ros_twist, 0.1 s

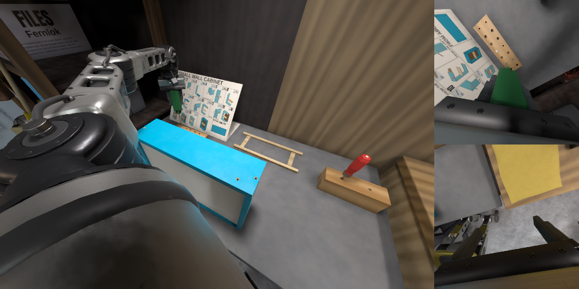R 358 -331 338, 0 -1 -100, 26 -97 1, 110. L 365 698 196, 2 3 -100, -87 49 0, 42. Base. Head 50 44. Camera 92 61 543, 46 55 -69, 77 -64 0

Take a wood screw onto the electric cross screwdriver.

right_twist: {linear: {x: 0.000, y: 0.000, z: 0.000}, angular: {x: 0.00, y: 0.00, z: 0.00}}
right_gripper: {position: 0.110}
left_twist: {linear: {x: -0.002, y: 0.003, z: -0.018}, angular: {x: 0.00, y: 0.00, z: 0.00}}
left_gripper: {position: 0.031}
cmd_vel: {linear: {x: 0.000, y: 0.000}, angular: {z: 0.00}}
head: {pan: 0.00, tilt: 0.00}
